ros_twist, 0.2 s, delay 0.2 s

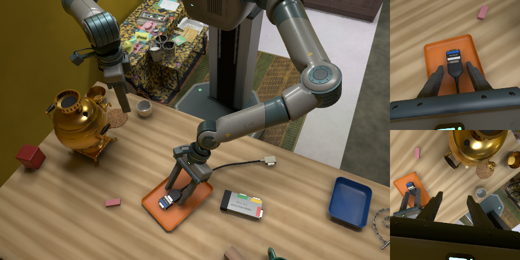R 665 51 268, 0 -1 -100, -69 -72 0, 66. L 758 284 23, 54 -17 -82, -30 -95 0, 62. Camera 1051 617 988, -46 -36 -81, -57 82 -4

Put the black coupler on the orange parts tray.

right_twist: {linear: {x: 0.000, y: 0.000, z: 0.000}, angular: {x: 0.00, y: 0.00, z: 0.00}}
right_gripper: {position: 0.066}
left_twist: {linear: {x: -0.048, y: 0.015, z: 0.129}, angular: {x: 0.00, y: 0.00, z: 0.00}}
left_gripper: {position: 0.062}
